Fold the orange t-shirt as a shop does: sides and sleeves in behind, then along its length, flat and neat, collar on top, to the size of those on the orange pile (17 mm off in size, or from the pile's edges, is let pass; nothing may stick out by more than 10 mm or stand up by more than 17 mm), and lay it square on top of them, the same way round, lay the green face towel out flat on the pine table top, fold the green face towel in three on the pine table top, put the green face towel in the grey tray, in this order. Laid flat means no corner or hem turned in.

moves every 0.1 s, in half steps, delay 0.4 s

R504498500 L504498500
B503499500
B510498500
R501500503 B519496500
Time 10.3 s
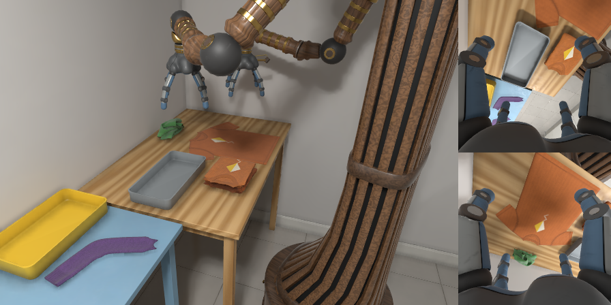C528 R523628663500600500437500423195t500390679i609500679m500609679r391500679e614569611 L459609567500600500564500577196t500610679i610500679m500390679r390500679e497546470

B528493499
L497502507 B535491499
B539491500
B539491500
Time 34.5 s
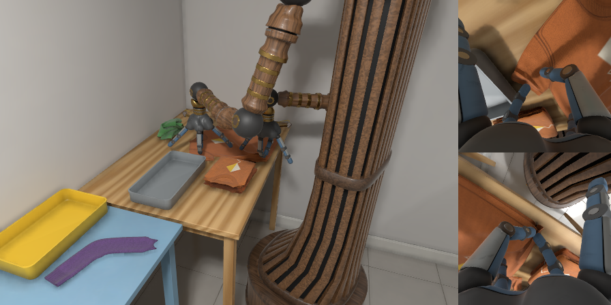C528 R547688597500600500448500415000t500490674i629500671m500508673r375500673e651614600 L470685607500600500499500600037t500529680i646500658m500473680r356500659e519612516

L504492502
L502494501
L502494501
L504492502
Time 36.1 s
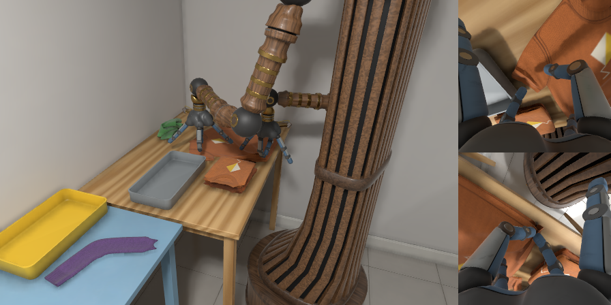C528 R547688597500600500448500415000t500490674i629500671m500508673r375500673e651614600 L470680608500600500499500600060t500540679i645500659m500460679r354500658e518612516

L499518497e495498497
L499518497
L499520497
L501520498
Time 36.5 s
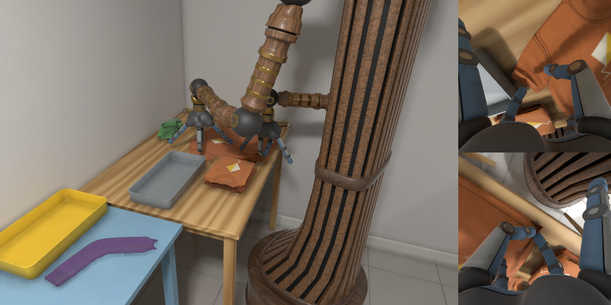C528 R547688597500600500448500415000t500490674i629500671m500508673r375500673e651614600 L470682608500600500499500600060t500540679i645500659m500460679r354500658e518612516

L500518500
L500514500
L501510498
L501506498
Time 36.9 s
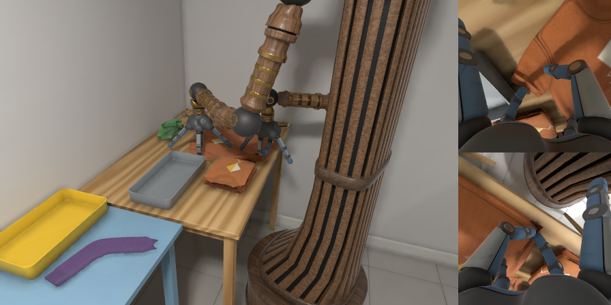C528 R547688597500600500448500415000t500490674i629500671m500508673r375500673e651614600 L469686608500600500499500600060t500540679i645500659m500460679r354500658e518612516

hold
hold
hold
hold
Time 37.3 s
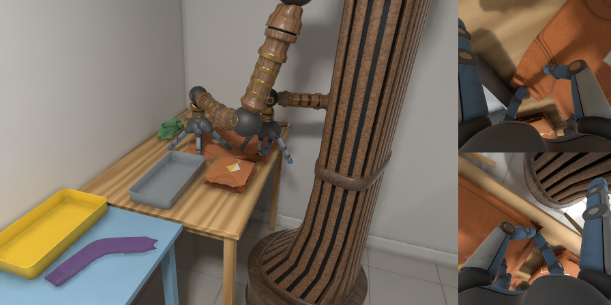C528 R547688597500600500448500415000t500490674i629500671m500508673r375500673e651614600 L469690608500600500499500600060t500540679i645500659m500460679r354500658e518612517

L503502499
L503504499
L503504499
L502504501
hold
L503502499
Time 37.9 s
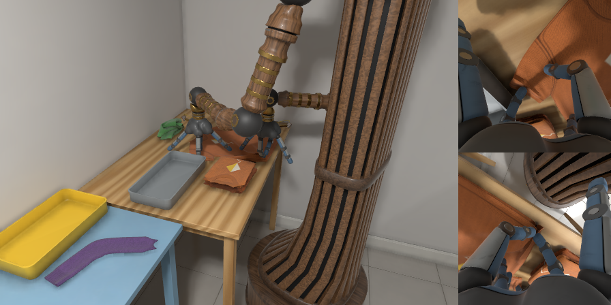C528 R547688597500600500448500415000t500490674i629500671m500508673r375500673e651614600 L469691608500600500499500600060t500540679i645500659m500460679r354500658e518612517

L503504499
Lt500501500m500500499
hold
hold
Lm500499500
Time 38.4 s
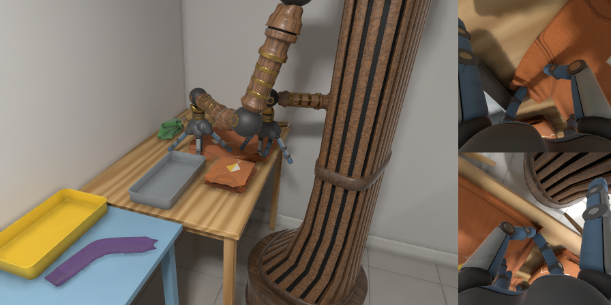C528 R547688597500600500448500415000t500490674i629500671m500508673r375500673e651614600 L469692608500600500499500600060t500539679i645500659m500460679r354500658e518612517

Lm500499501
hold
Lt500499500i501500499m500502500r501500500
Lt500495498i498500501m500508497r503500503
Lt500490497i495500504m500514495r506500505
Lt500489496i492500506m500515494r508500506
L501502498t500492497i493500505m500511496r508500506
Lt500494498i496500503m500507498r508500506
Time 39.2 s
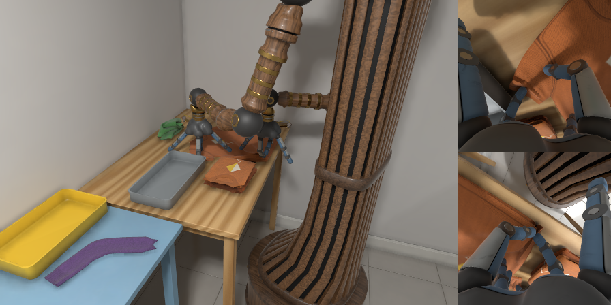C528 R547688597500600500448500415000t500490674i629500671m500508673r375500673e651614600 L469692608500600500499500600058t500539678i644500659m500461678r356500659e519612517

L503500499t500497500i499500501m500502500r508500505
L503502499t500500501m500498502r508500505
L503504499t500503502m500495503r508500505
L503504499t500504503m500494504r507500504
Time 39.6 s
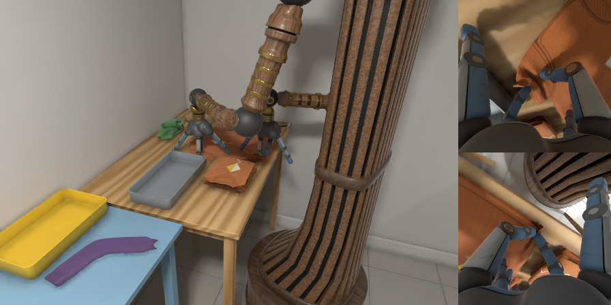C528 R547688597500600500448500415000t500490674i629500671m500508673r375500673e651614600 L469692608500600500499500600031t500527674i630500671m500477672r365500666e519612517

Lt500505503i503500498m500494503r503500501
Lt500505504i505500496m500494503r498500498
L501506498t500506503i506500495r493500496
Lt500503502i506500495m500499501r491500495
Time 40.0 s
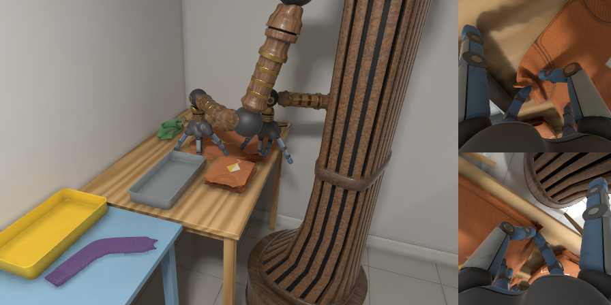C528 R547688597500600500448500415000t500490674i629500671m500508673r375500673e651614600 L469693608500600500500500600030t500525674i630500671m500476674r373500672e519612517

L503506499t500500501i504500497m500504499r498500499
L503504499t500496499i502500498m500509497r504500502
Lt500496499i500500499r507500504
Lt500496499i499500500m500507497r508500504
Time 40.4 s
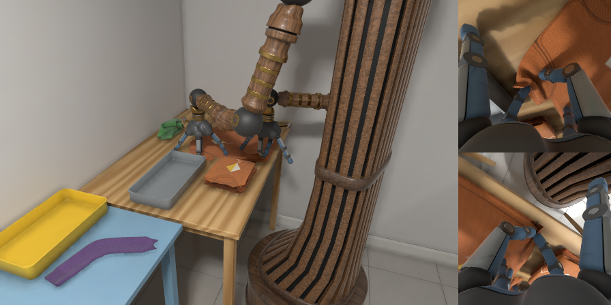C528 R547688597500600500448500415000t500490674i629500671m500508673r375500673e651614600 L469693608500600500499500600032t500525675i631500669m500474675r374500672e519612517

Lt500497499i501500499m500505498r508500504
L502504496t500497500m500504499r507500503
Lr505500503
L501502498i505500497m500502500r505500502
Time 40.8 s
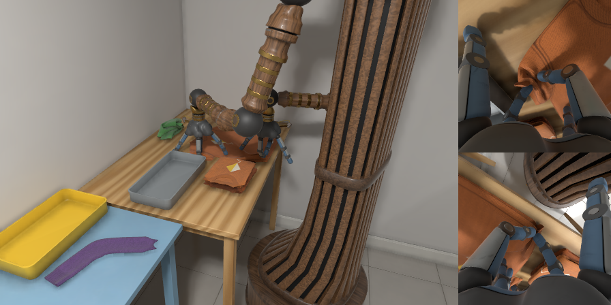C528 R547688597500600500448500415000t500490674i629500671m500508673r375500673e651614600 L469693608500600500500500600022t500522674i629500671m500480673r374500672e519613517

Lt500498500m500503499
L501504498r504500502
hold
Lt500499501m500502500
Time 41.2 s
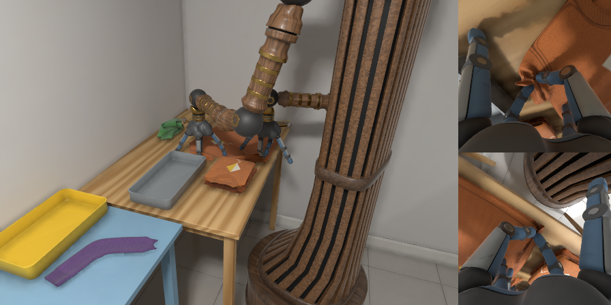C528 R547688597500600500448500415000t500490674i629500671m500508673r375500673e651614600 L469693608500600500500500600013t500518673i624500674m500485671r380500675e519612517

hold
Lt500499501m500502500
Lt500498500m500503499
Lt500498500m500503499
Lt500498500m500503499
Lm500503499
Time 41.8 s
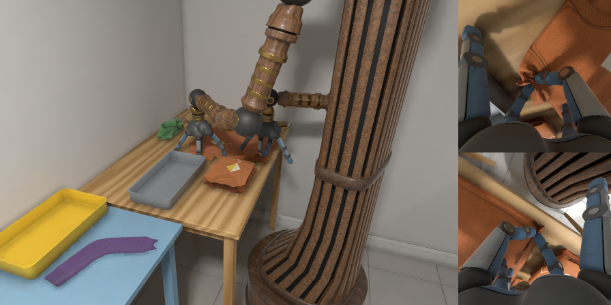C528 R547688597500600500448500415000t500490674i629500671m500508673r375500673e651614600 L469693608501600500500500600006t500514673i629500671m500488671r381500676e519612517

Lt500498500
Lm500503499
hold
Lt500498500m500504499
hold
L501504498
L501504498t500497499m500505498
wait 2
Lt500497499
Lm500506497
hold
L501502498t500496498
L501500498
L501496498t500496498
R500498500 L501492498
R502496501 L503488499
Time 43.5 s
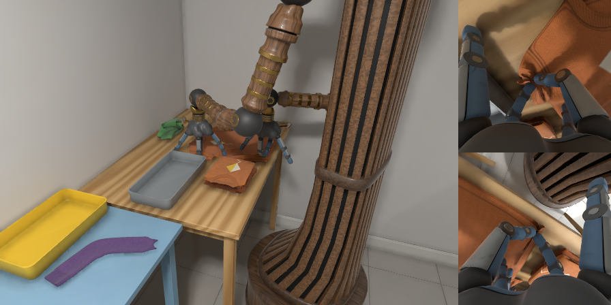C528 R547688597500600500448500415000t500490674i629500671m500508673r375500673e651614600 L469693608500600500500500600002t500511674i629500671m500490673r382500676e519612517

R502496501 L504484502
R503496499 L504480502
R500494500 L504478502
R500492500 L503478504
R500490500 L503476504e487496498
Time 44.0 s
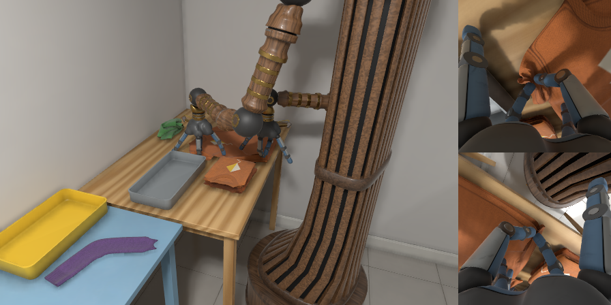C528 R546687597500600500448500415000t500490674i629500671m500508673r375500673e651614600 L469691608500600500499500600002t500512675i629500671m500491673r384500677e519613517

R502490501 L503472504500504500500
R503488499500498500500 L503470504500506500500
R501484498 L505466504500508500500
R500480500500498500500 L506464505500510500500
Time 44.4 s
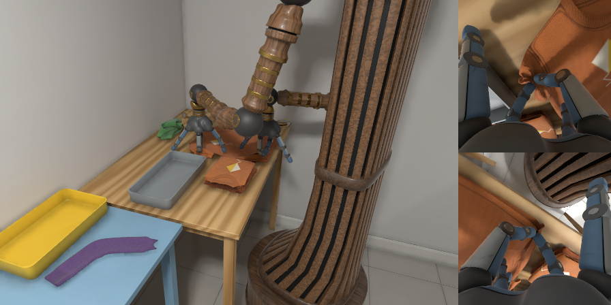C528 R546686597500600500448500415000t500490674i629500671m500508673r375500673e650614600 L469687609500600500499500600002t500512675i629500671m500491673r384500677e519613518

R500478500500498500500 L505462507500510500500e479492499
R501476498500498500500 L505462509500508500500e474492499
R501472498500498500500 L505460509500508500500e475492501
R501470498500498500500 L506458510500508500500
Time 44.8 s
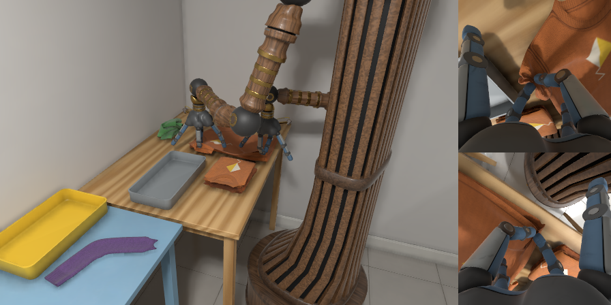C528 R546683597500600500448500414000t500490674i629500671m500508673r375500673e650614600 L469680610500600500504500600002t500512675i629500671m500491673r384500677e517612517

R499468497500498500500 L505456509500508500500
R501466498500498500500 L505456509500508500500t500495498
R498464499500498500500 L506456512500508500500
R499466497500498500500 L506458512500508500500m501507497e468488507
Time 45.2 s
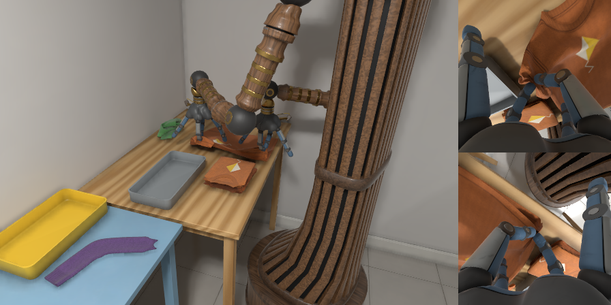C528 R546679597500600500450500414000t500490674i629500671m500508673r375500673e650614601 L470673611500600500510500600002t500512675i629500671m500491673r384500677e513610517

R499466497500498500500 L506458512500508500500e468486507
R501466498 L506460510500508500500t500495497m501508496e473488509
R501466498500498500500 L505460509500506500500t500494497e477488511
R501470498 L505464507500504500500e478490509
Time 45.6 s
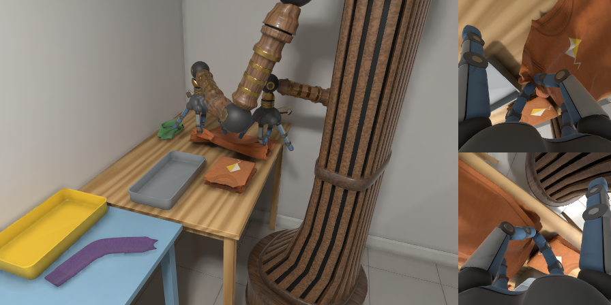C528 R545671597500600500451500413000t500490674i629500671m500508673r375500673e649615601 L471662614499600500517500599002t500511675i629500671m499490673r384500677e509609518

R501474498501498498500 L505468509500504500500
R501478498 L505472507500504500500m501508495
R500482500 L505480504500504500500
L504490502
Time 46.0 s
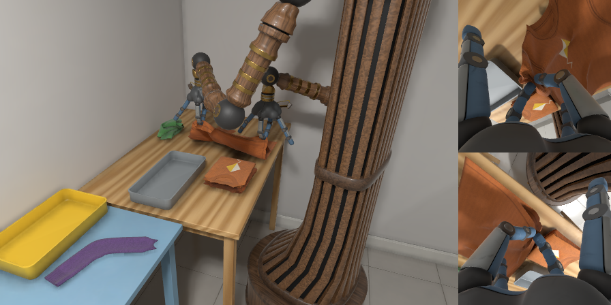C528 R545664596500600500452500412000t500490674i629500671m500508673r375500673e647615602 L471655616499600500522500598001t500512675i629500671m499491674r384500677e503606520

R503498499
hold
hold
hold
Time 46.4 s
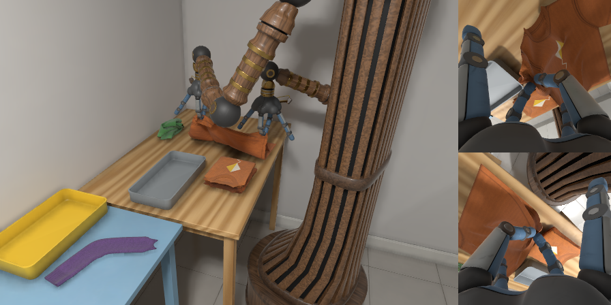C528 R544658596500600500453500412000t500490674i629500671m500508673r375500673e644615603 L472648618499600500525500597001t500511676i629500671m499491674r384500677e500605521

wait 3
R503494499e501494498 L502492501e496492503
R503484499e501484498 L502484501e496482503
R503474499e500474500 L503474499e497474501
R503468499e500468500 L503466499e497466501
R503460499e499462502 L503458499e497460501
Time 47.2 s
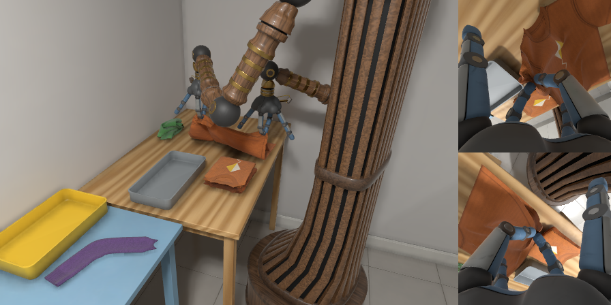C528 R544658596500600500453500412000t500490674i629500671m500508673r375500673e644615603 L472647618499600500526500597001t500511676i629500671m499491674r384500677e499605521

R502452501e498460504 L503450499e496456503
R502446501e496460503 L503446499e496456505
R503452499e497460501 L503454499e496458503
R503460499e500460500 L502460501e497458501
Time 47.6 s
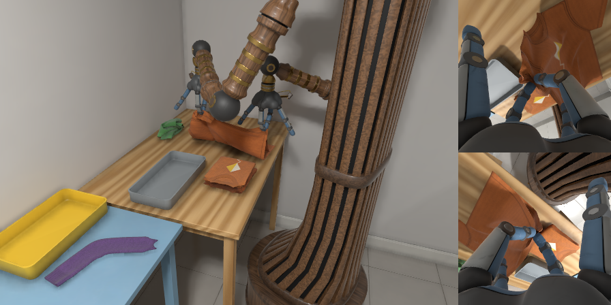C528 R544652596500600500453500412000t500490674i629500671m500508673r375500673e644610602 L472641618499600500526500597001t500511676i629500671m499491674r384500677e499600521

R503462499e500460500 L502460501e497458501
R503460499e500460500 L503456499e496458503
R502458501e499460502 L503456499e497458501
R502456501e499460502 L503456499e496458503
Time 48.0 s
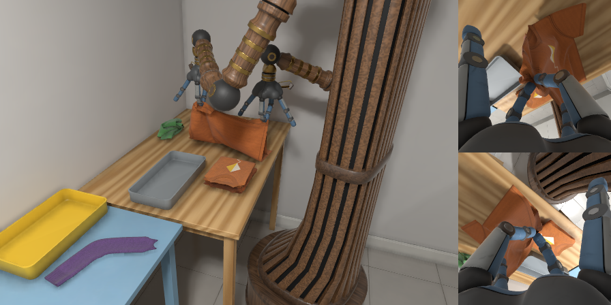C528 R544641596500600500453500412000t500490674i629500671m500508673r375500673e644601603 L472630618499600500526500597001t500511676i629500671m499491674r384500677e499590522

R503458499e500460500 L503458499e497458501
R504458500e500460500 L503458499e496458503
R504460500e501460503 L503460499e499458502
R503460499e499460502 L504458500e498458504
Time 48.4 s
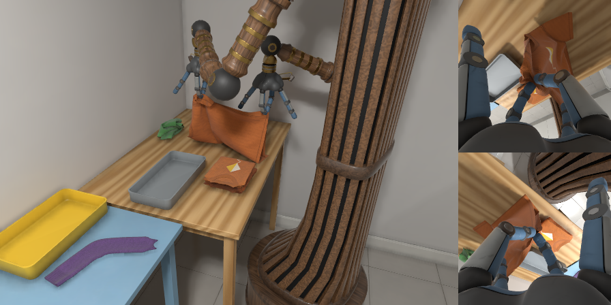C528 R544632596500600500453500412000t500490674i629500671m500508673r375500673e644592603 L472621618499600500526500597001t500511676i629500671m499491674r384500677e499581522

R503458499e497460501 L504456500e496458503
R502460501e500460500 L502460501e496458503
R502460501e500460500 L502460501e499458502
R503458499e499460502 L503456499e499458502
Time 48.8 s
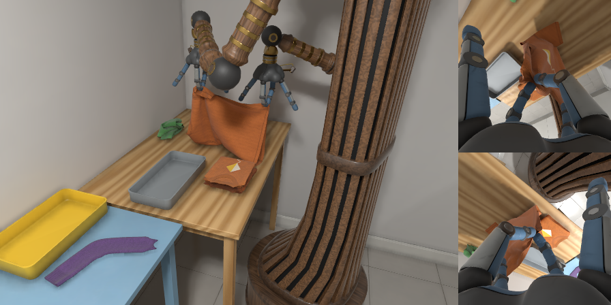C528 R545623596500600500453500412000t500490674i629500671m500508673r375500673e644583603 L472612618499600500526500597001t500511676i629500671m499491674r384500677e499572521

R503458499e499460502 L503458499e497458501
R503460499e500460500 L503460499e497458501
R503460499e500460500 L503458499e497458501
R503458499e499460502 L504456500e496458503
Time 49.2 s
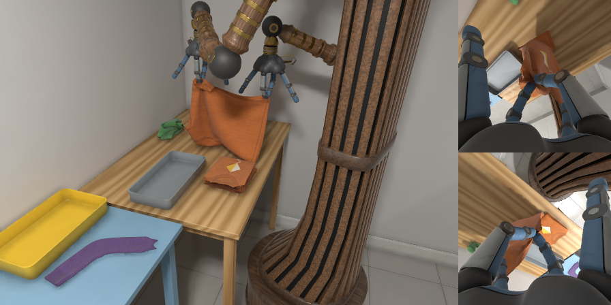C528 R544614596500600500453500412000t500490674i629500671m500508673r375500673e644574603 L472603618499600500526500597001t500511676i629500671m499491674r384500677e499563522

R504458500e499460502 L504458500e496458503
R504462502e502460501 L503462499e499460502
R502472501e503460499 L503470499e502460501
R503482499e503472499 L503480499e500472500
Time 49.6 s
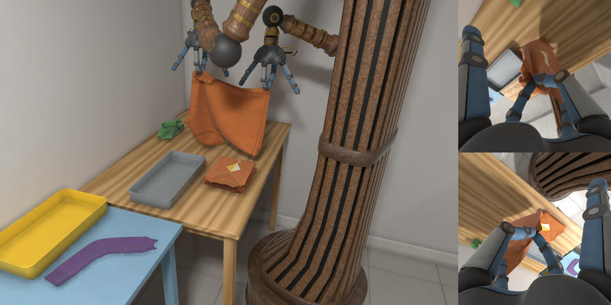C528 R544605596500600500453500412000t500490674i629500671m500508673r375500673e644564603 L472594618499600500526500597001t500511676i629500671m499491674r384500677e499554521

hold
hold
R502496501
hold
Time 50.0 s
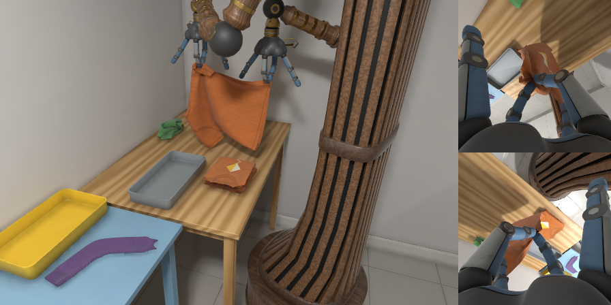C528 R544597596500600500453500412000t500490674i629500671m500508673r375500673e644555603 L472587618499600500526500597001t500511676i629500671m499491674r384500677e499545521

hold
hold
hold
hold
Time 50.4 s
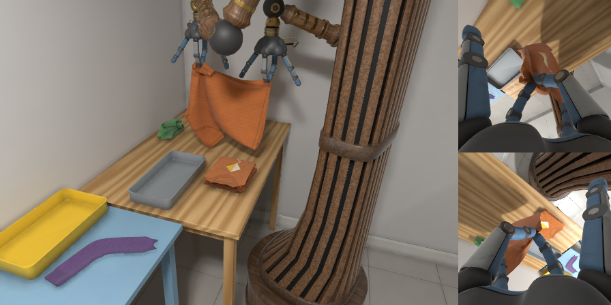C528 R544597596500600500453500412000t500490674i629500671m500508673r375500673e645554602 L472586618499600500526500597001t500511676i629500671m499491674r384500677e499544521

hold
hold
hold
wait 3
R503496499 L503492499
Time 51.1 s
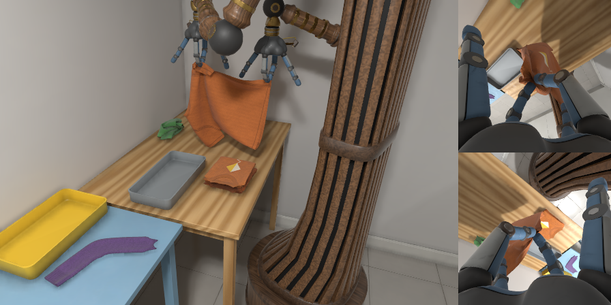C528 R544597596500600500453500412000t500490674i629500671m500508673r375500673e645554603 L472586618499600500526500597001t500511676i629500671m499491674r384500677e499544521

R502492496499498502500 L503488499500502500500
R500490496 L502484496
R501490494 L500482496500502500500
R499490493 L499480493
R496490489502498501500 L497482492498502499500
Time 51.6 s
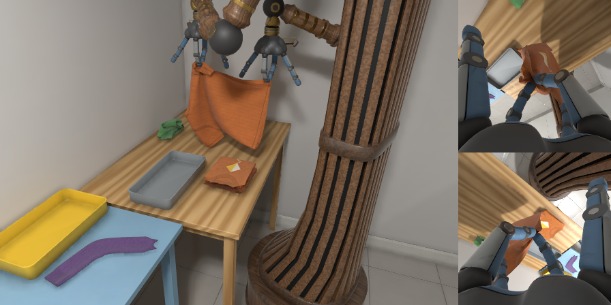C528 R544596596500600500453500412000t500490674i629500671m500508673r375500673e644554603 L472585618499600500526500597001t500511676i629500671m499491674r384500677e499543521

R495492487 L494486488498504499500
R495494487500498500500 L493488488
R494496484 L494492486500502500500t500494496
R492498480500498500500 L493494483500504500500e494496486
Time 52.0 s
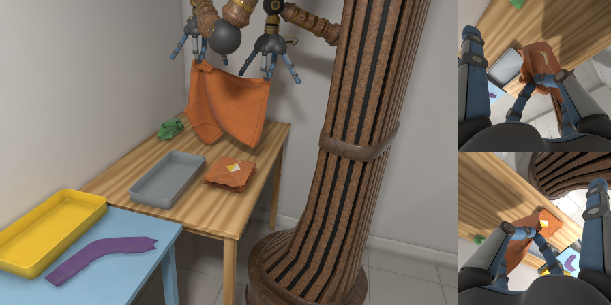C528 R543594595500600500454500411000t500490674i629500671m500508673r375500673e643554603 L471582617499600500527500596001t500511676i629500671m499491674r384500677e498543521

R489498477 L491496478e495496482
R486496473499498502500 L488496474500502500500e497498483
R484498473 L488498474e500500482
R485498471498498499500 L486498473500502500500
